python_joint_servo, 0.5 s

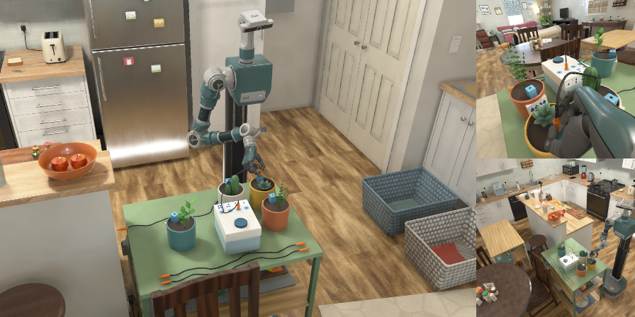R joints -6 17 -36 132 149 79 -79, 438 -52 159, 53 41 -74, 64 -77 3, 8, tips 18 31 106, 18 63 108, 7 44 68, -10 41 61, -22 40 55. Torso joints 845. Base. Camera 2091 -749 1374, -80 28 -54, 32 95 2
arm.servo_j([-0.110, 0.301, -0.623, 2.303, 2.608, 1.379, -1.372])
arm.gripper.move(0.008)
arm.move_thumb(0.018, 0.031, 0.106)
arm.move_index(0.018, 0.063, 0.108)
arm.move_middle(0.007, 0.044, 0.068)
arm.move_ring(-0.010, 0.041, 0.061)
arm.move_little(-0.022, 0.040, 0.055)
torso.move(0.845)
base.move(0.000, 0.000, 0.000)

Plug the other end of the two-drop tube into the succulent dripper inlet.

arm.servo_j([0.092, 0.173, -0.638, 2.265, 2.680, 1.821, -1.677])
arm.move_thumb(0.018, 0.030, 0.106)
arm.move_middle(0.007, 0.044, 0.074)
arm.move_ring(-0.010, 0.041, 0.065)
arm.move_little(-0.022, 0.039, 0.058)
